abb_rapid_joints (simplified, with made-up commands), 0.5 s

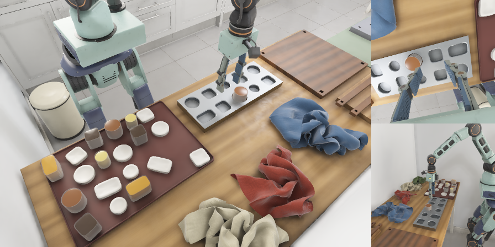R joints -36 33 -10 97 7 50 23, 484 240 127, 0 0 -100, -2 -100 0, 61. Torso joints 399. Base. Camera 868 -256 669, -48 40 -78, 62 79 2
MoveAbsJ [-35.8,33.5,-10.4,97.1,7.1,50.3,23.5], v10, fine, tool0;
g_MoveTo 60.8;
Set_torso [399.3];
Set_base [0.0,0.0,0.0];

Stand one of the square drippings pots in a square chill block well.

MoveAbsJ [-26.2,25.2,-12.3,111.1,6.9,44.6,13.5], v300, fine, tool0;
